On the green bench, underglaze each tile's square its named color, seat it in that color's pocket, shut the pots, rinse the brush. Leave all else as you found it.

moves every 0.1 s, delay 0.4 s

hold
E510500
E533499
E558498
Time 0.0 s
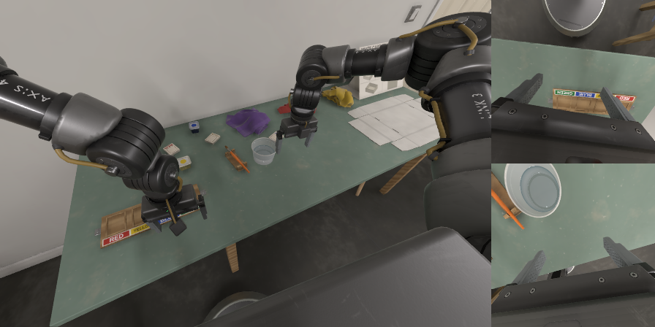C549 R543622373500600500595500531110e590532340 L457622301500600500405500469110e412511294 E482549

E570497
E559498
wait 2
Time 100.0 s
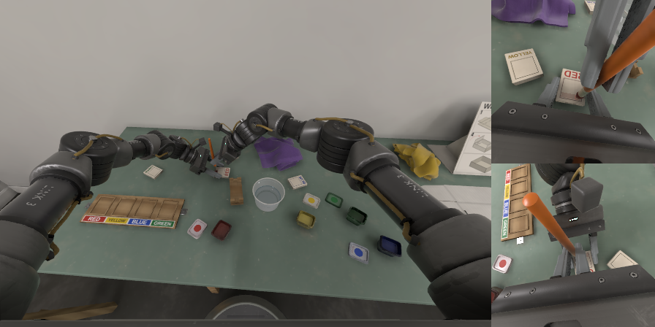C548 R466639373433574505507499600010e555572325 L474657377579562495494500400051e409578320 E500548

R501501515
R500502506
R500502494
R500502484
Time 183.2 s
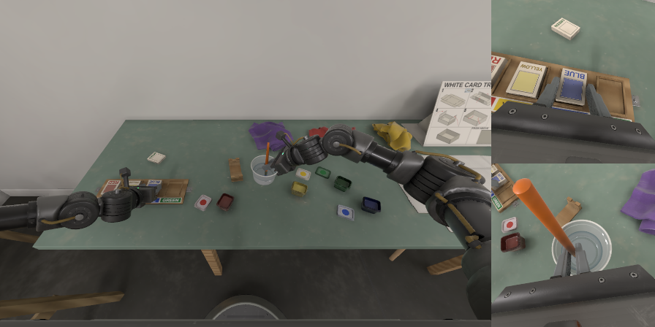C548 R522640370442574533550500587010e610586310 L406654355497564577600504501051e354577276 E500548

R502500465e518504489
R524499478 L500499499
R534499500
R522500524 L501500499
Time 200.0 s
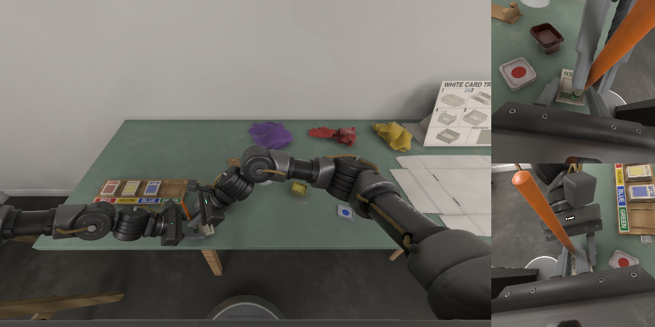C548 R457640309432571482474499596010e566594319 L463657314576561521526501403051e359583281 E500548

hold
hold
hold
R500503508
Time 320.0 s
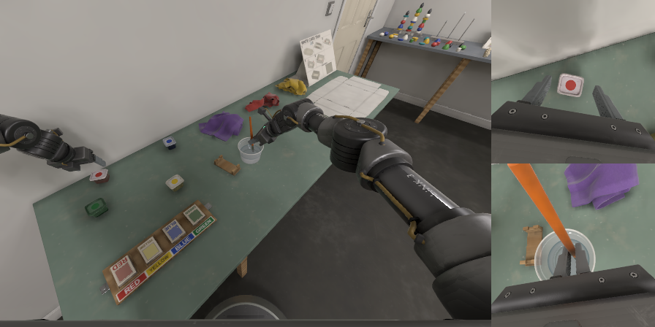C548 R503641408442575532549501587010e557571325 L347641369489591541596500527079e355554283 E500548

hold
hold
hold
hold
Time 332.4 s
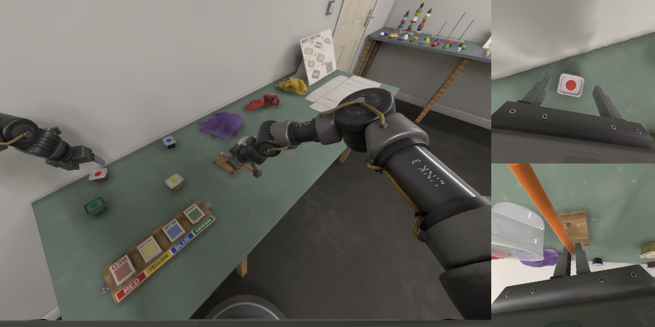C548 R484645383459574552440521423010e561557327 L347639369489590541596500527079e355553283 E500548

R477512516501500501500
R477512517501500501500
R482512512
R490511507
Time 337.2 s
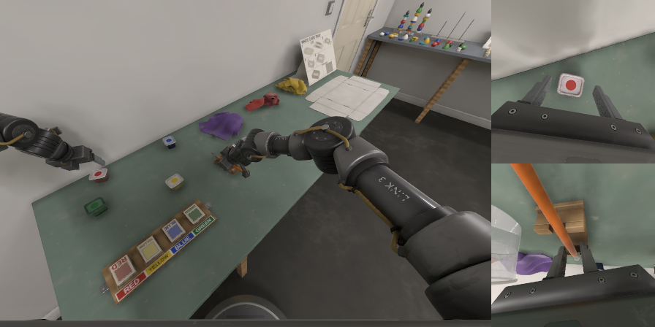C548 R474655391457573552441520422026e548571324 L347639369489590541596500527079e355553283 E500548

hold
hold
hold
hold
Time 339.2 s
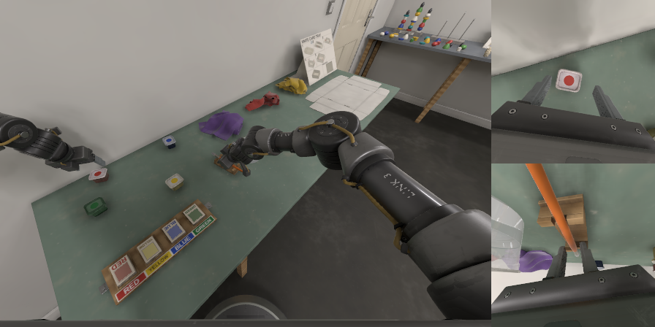C548 R475649389457573552440520422026e553564326 L352636364489590541596500527092e351551276 E500548

R506476450496500503540
R506480453505500495540e508474499
R505484463511499490534e491472499
R502491479509499492500
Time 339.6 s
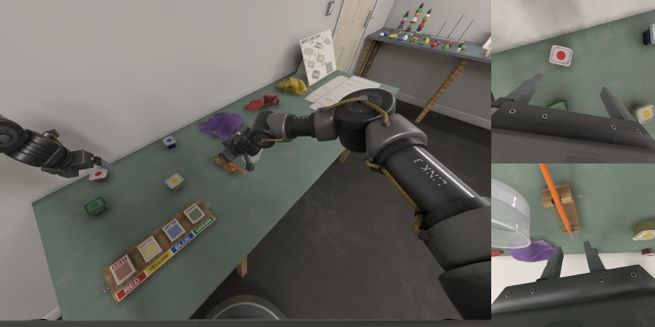C548 R477635380451574546439508421054e566555328 L364628352488590541596500527110e348549270 E500548

R501497493504500496500
hold
hold
hold
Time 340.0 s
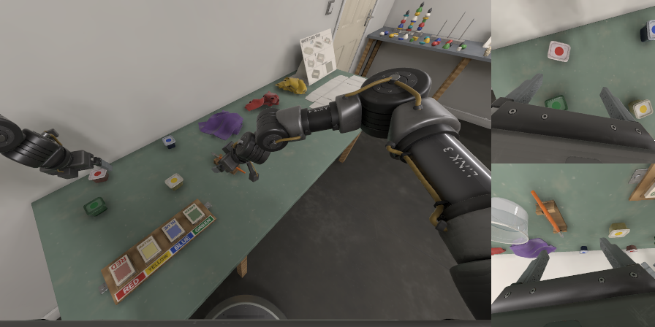C548 R480627363455573551440518422110e567545328 L364628352489590541596500527110e348549270 E500548

hold
hold
R499500499
hold
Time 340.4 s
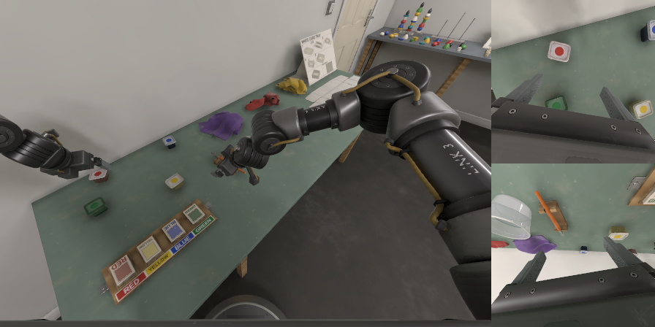C548 R480627362457573553440521422110e565545327 L364628351489591541596500527110e348549269 E500548

hold
hold
hold
hold
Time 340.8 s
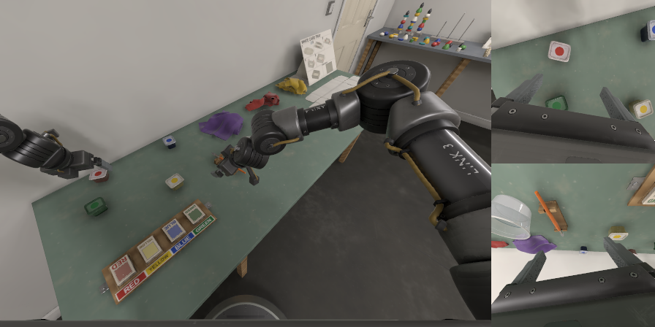C548 R480627362457573553440521422110e565545327 L364628351489591541596500527110e348549269 E500548

hold
hold
hold
hold
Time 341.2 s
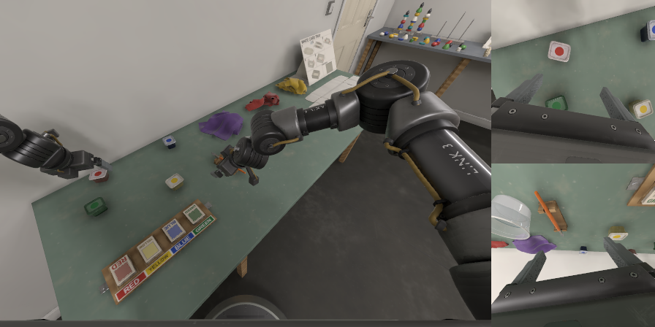C548 R480627362457573553440521422110e565545327 L364628352489591541596500527110e348549270 E500548

hold
hold
hold
hold
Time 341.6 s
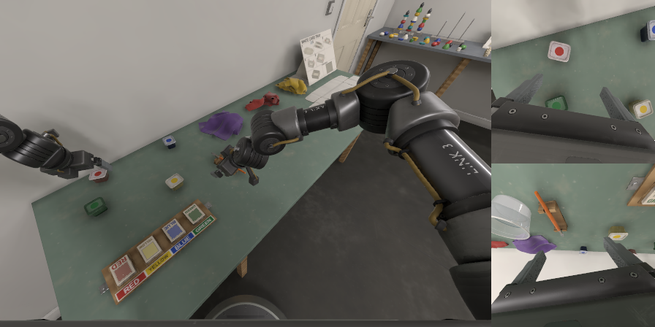C548 R480627362457573553440521422110e565545327 L364628351489591541596500527110e348549270 E500548

hold
hold
hold
hold
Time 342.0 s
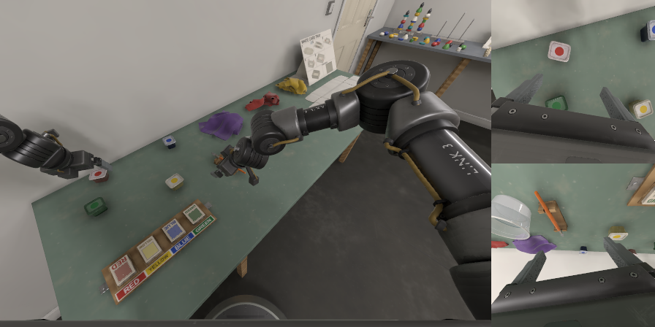C548 R480627362457573553440521422110e565545327 L364628351489591541596500527110e348549269 E500548

hold
hold
hold
hold
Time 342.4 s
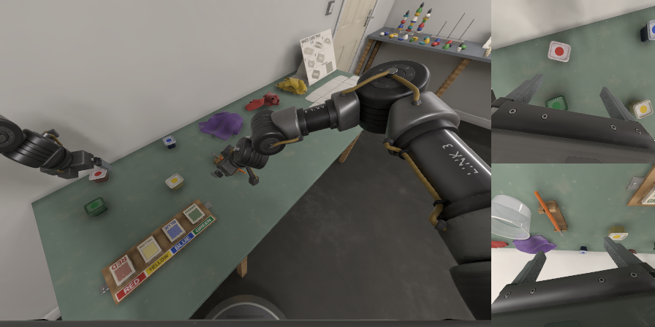C548 R480627362457573553440521422110e565545327 L364628351489591541596500527110e348549270 E500548

hold
hold
hold
hold
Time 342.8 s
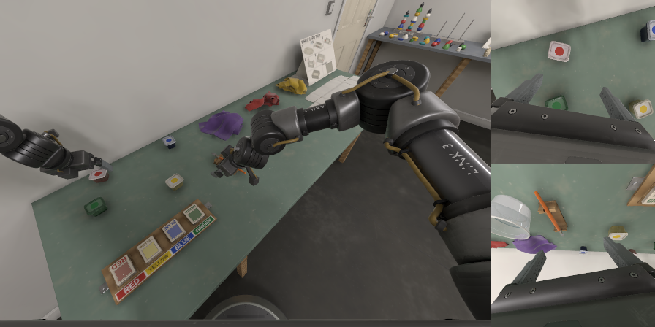C548 R480627362457573553440521422110e565545327 L364628351489591541596500527110e348549270 E500548

hold
hold
hold
hold
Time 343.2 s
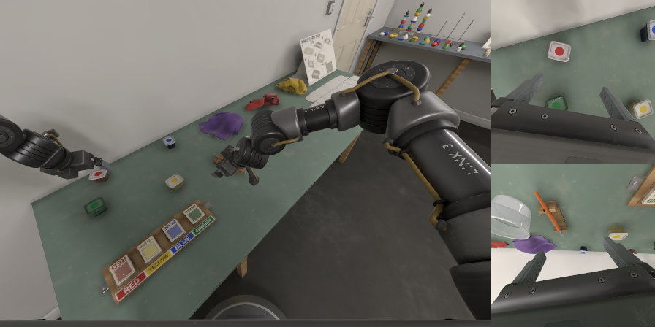C548 R480627362457573553440521422110e565545327 L364628351489591541596500527110e348549270 E500548

hold
hold
hold
hold
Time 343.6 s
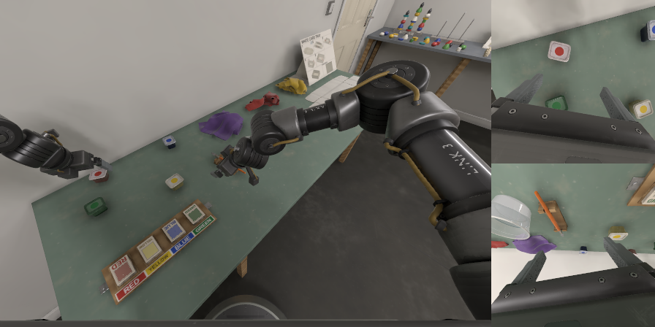C548 R480627362457573553440521422110e565545327 L364628351489591541596500527110e348549270 E500548

hold
hold
hold
hold
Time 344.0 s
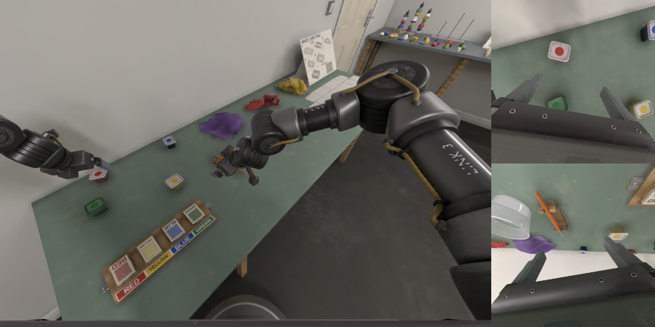C548 R480627362457573553440521422110e565545327 L364628351489591541596500527110e348549270 E500548

hold
hold
hold
hold
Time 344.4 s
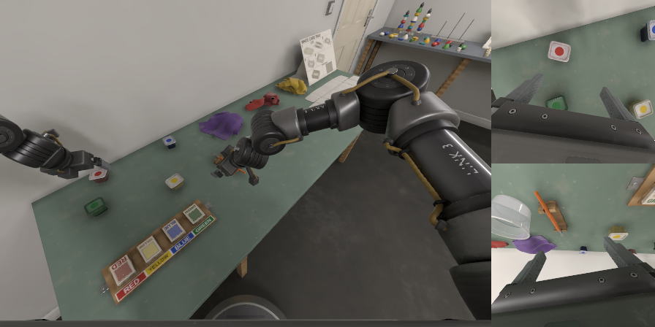C548 R480627362457573553440521422110e565545327 L364628351489591541596500527110e348549270 E500548

hold
hold
hold
hold
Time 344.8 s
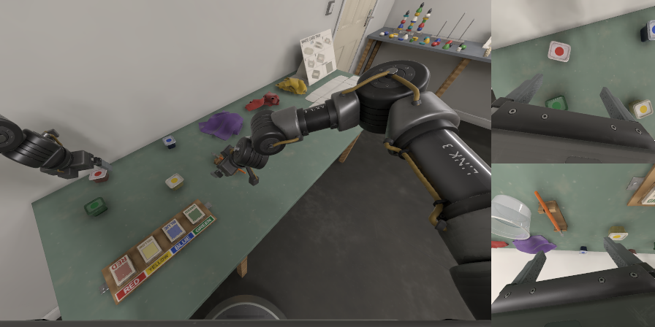C548 R480627362457573553440521422110e565545327 L364628351489591541596500527110e348549270 E500548

hold
hold
hold
hold
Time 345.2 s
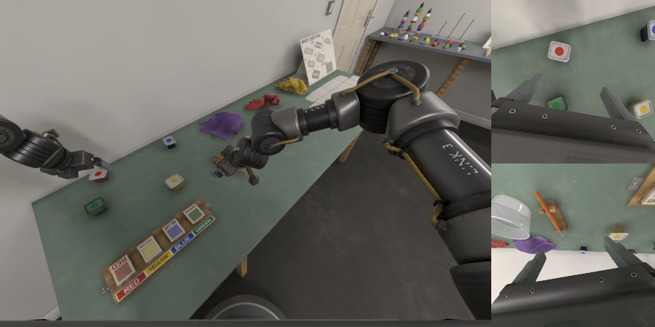C548 R480627362457573553440521422110e565545327 L364628351489591541596500527110e348549270 E500548

hold
hold
hold
hold
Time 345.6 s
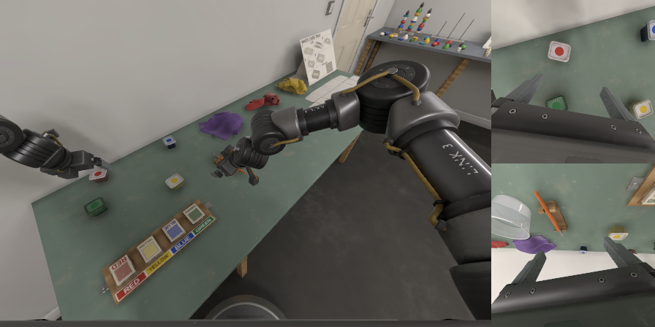C548 R480627362457573553440521422110e565545327 L364628351489591541596500527110e348549270 E500548

hold
hold
hold
hold
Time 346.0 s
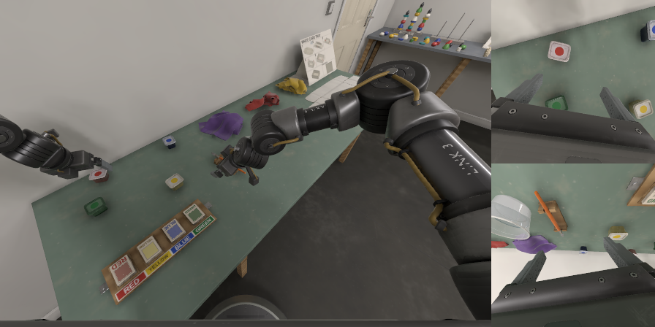C548 R480627362457573553440521422110e565545327 L364628351489591541596500527110e348549270 E500548

hold
hold
hold
hold
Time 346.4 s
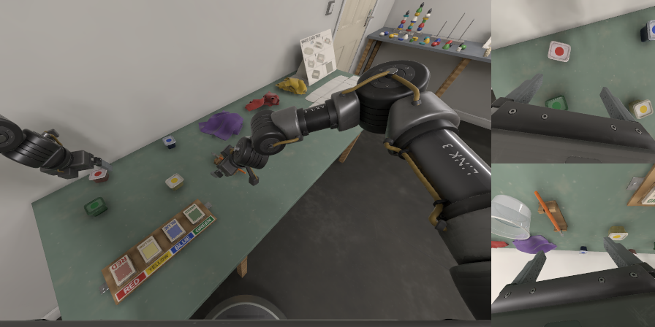C548 R480627362457573553440521422110e565545327 L364628351489591541596500527110e348549270 E500548

hold
hold
hold
hold
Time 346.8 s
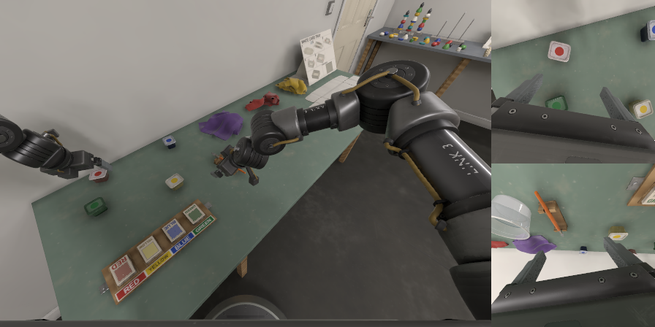C548 R480627362457573553440521422110e565545327 L364628351489591541596500527110e348549270 E500548

hold
hold
hold
hold
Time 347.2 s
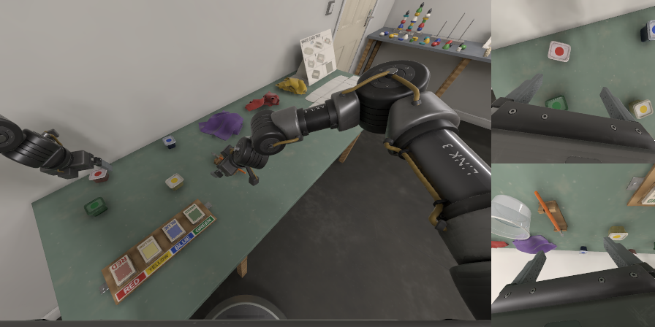C548 R480627362457573553440521422110e565545327 L364628351489591541596500527110e348549270 E500548

hold
hold
hold
hold
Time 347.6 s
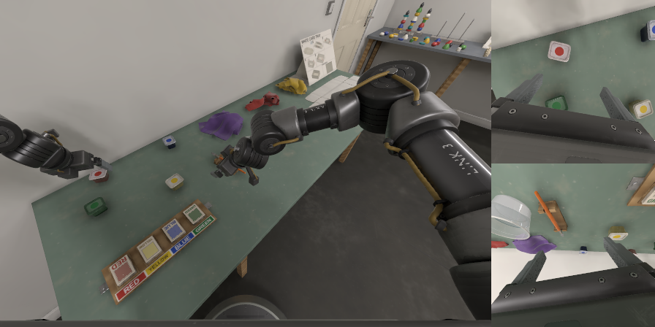C548 R480627362457573553440521422110e565545327 L364628351489591541596500527110e348549270 E500548

done
